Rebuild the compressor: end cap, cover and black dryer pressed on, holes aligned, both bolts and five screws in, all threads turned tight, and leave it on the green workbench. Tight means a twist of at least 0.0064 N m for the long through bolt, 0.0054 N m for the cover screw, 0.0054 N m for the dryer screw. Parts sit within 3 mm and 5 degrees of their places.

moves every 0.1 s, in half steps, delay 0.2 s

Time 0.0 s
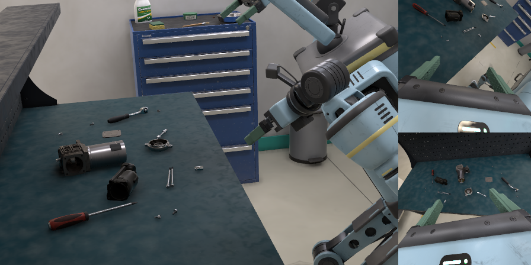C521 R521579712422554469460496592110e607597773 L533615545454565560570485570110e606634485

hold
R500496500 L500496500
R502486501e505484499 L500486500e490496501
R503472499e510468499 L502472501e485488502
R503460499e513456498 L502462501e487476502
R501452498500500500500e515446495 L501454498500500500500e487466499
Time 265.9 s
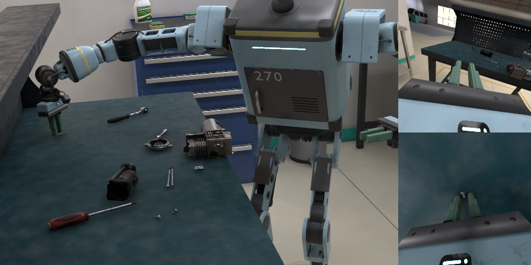C521 R361678734504600499460500408018e429606763 L604645607408500461461499592018e700590656

hold
hold
hold
hold
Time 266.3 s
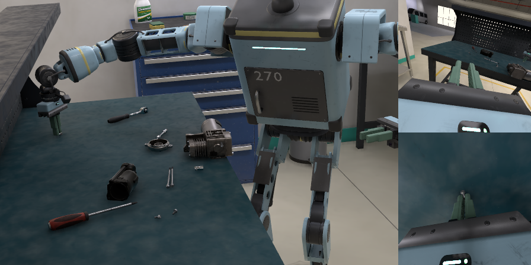C521 R361678734504600499461500408003e429606763 L604645607408500461461499592018e700590656

hold
R509466501
R521434501499502502500
R546436504499500502500
R574460505
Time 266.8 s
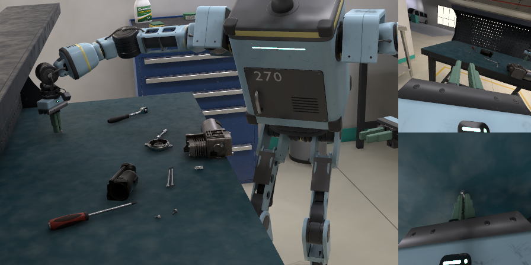C521 R363671734503600499460500408003e430598766 L604645607408500461461499592018e700590656

R591472508e534396541
R605470507
R614466508
R621466507499502497500
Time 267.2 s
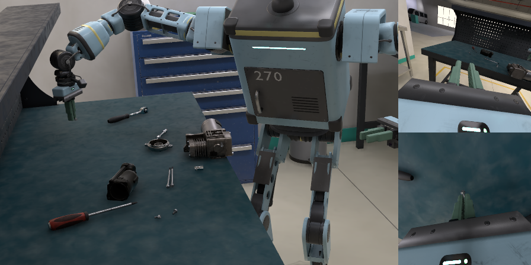C521 R379664735502600499461500408003e435580773 L604645607408500461461499592018e700590656

R622464506
R621464505498500499500
R606468505
R561482504
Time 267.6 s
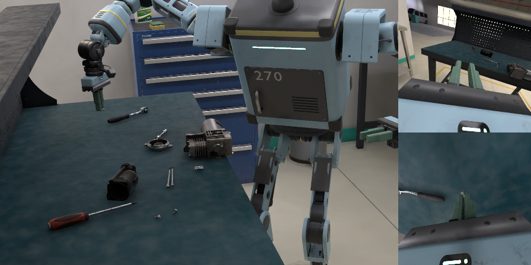C521 R409656736503600499460500408003e451555781 L604646607408500461461499592018e700590656

R516496500
hold
hold
hold
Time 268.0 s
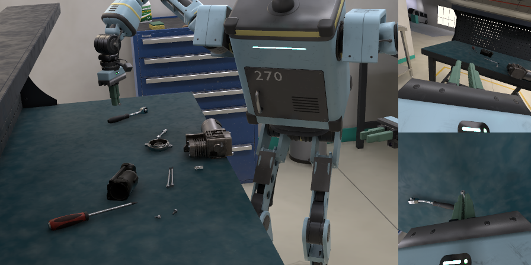C521 R417654736503600498460500408003e455551783 L604645607408500461461499592018e700590656

hold
hold
R500498500
hold
hold
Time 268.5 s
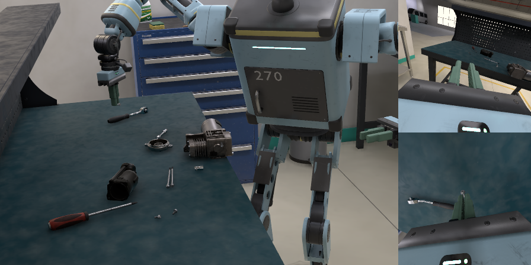C521 R417654736503600498460500408003e455552783 L604645607408500461461499592018e700590656

hold
hold
R500494500 L500492500
R499478497e499488509 L500476500e500478500
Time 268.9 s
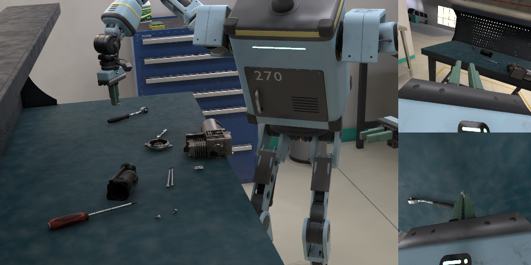C521 R417653736503600498460500408003e455551783 L604645607408500461461499592018e700590656

R499460497497500501500e498474515 L500458500497500501500e501464503
R498450499e500462516 L500446500e503456507
R500448500e501460514 L500444500e504454509
R500452500e497464512 L500450500500500500500e506462510
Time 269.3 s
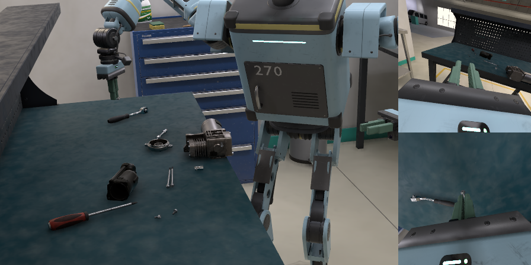C521 R417647736503600497460498408003e456548785 L604638607408499462462501592018e700585656

R500460500e493468512 L500460500e507474511
R500466500e489470510 L500468500e507480511
R501476503e484472507 L500480500503500499500e508494514
R501494503503500499500e486486501 L502498501e507504511
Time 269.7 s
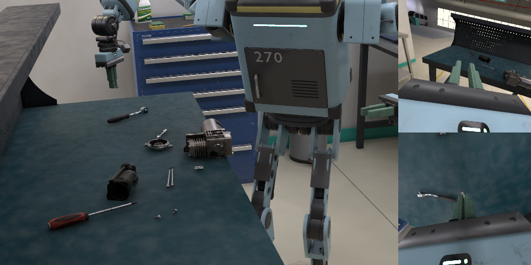C521 R417635736503600497460498408003e455538788 L604627607408499462462501592018e702575659

L502506501503500499500
L500506500
hold
hold
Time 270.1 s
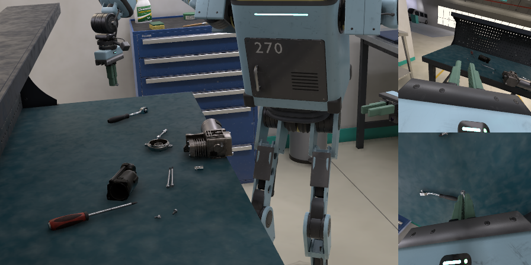C521 R417635736503600498460500408003e453537788 L604627607408500461461499592018e703576661

hold
B499500495
B498501486
B497502475
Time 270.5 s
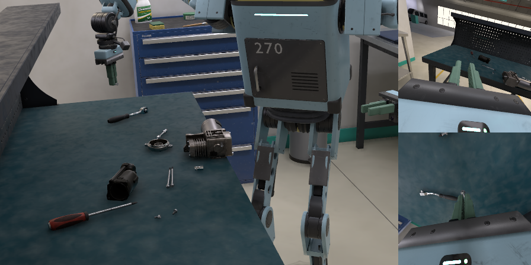C521 R417635736503600498460500408003e453537788 L604627607408500462462499592018e703576661

B496504464
B495505454
B494505446
B493505439
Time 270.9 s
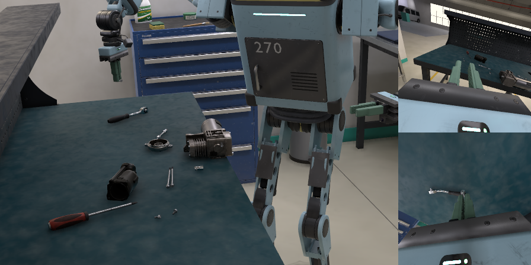C521 R420635754503600498450500413003e462537802 L592627605404500472472499596018e696576648

B493506432
B492507427
B492507424
B492507423
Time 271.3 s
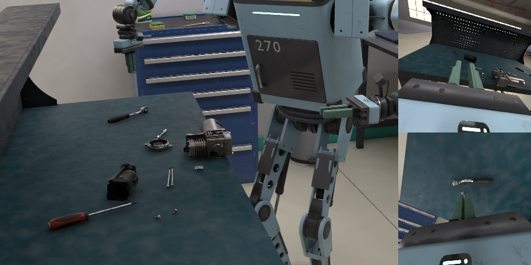C521 R430635783503600497436499423003e476537820 L573627606401500489489499599018e685576632

B492507423
B491507424
B492507427
B493507432
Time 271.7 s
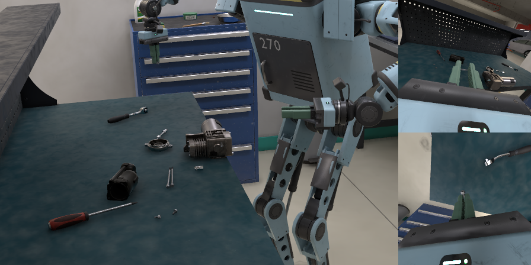C521 R454635821502600497418499443003e512537847 L545627612401500516516499599018e657576606

B493506438
R498500499501500498500 B494505445
R500500500 B495504453
B496503463
